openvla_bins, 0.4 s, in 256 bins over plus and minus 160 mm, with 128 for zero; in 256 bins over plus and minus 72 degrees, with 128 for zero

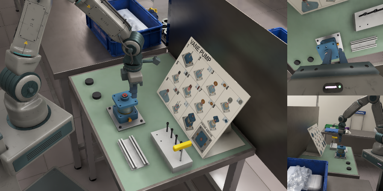R -40 -11 1385, -1 76 65, 24 63 -74, 22. Base. Camera 1047, 1 -76 -65

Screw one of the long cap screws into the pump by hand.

190 158 99 128 137 136 52 128 128 128
